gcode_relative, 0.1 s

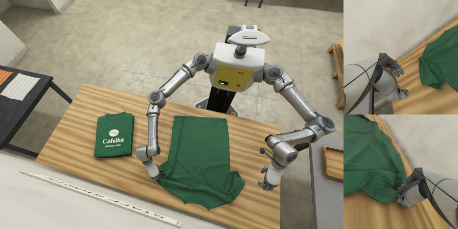R 819 -340 17, 0 0 -100, 74 68 0, 0, tips 17 40 135, 26 54 136, 3 53 135, -11 50 131. L 702 256 203, -9 0 -100, -100 -2 9, 45, tips 14 -20 134, 25 -81 135, 6 -82 135, -12 -82 131. Base. Camera 939 -128 1220, -42 -18 -89, -28 96 -6

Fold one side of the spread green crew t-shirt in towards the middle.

T1 G91 G1 X0.8 Y-2.3 Z6.1 A1.0 B-0.5 C-0.5 S0.0
T2 G91 G1 X0.0 Y0.0 Z0.0 A0.0 B0.0 C0.0 S45.0
